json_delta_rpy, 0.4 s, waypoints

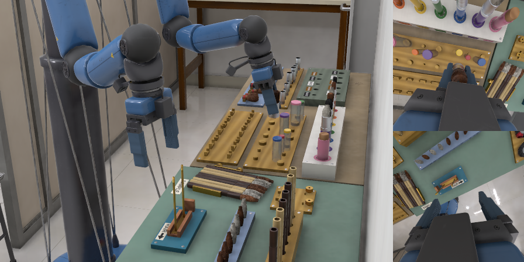R 520 -390 200, 12 0 -99, 0 -100 0, 94. L 524 130 126, 26 8 -96, 30 -95 0, 28. Base. Camera 1201 -1242 704, -52 76 -39, 83 56 -2

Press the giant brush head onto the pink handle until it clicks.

{"right": {"position": {"x": 0.3, "y": 0.0, "z": -0.2}}, "left": {"position": {"x": 71.6, "y": -21.1, "z": 58.4}, "grip": 0.00}, "base": {"forward": 0.1, "left": 0.0, "turn_left": 0.0}}
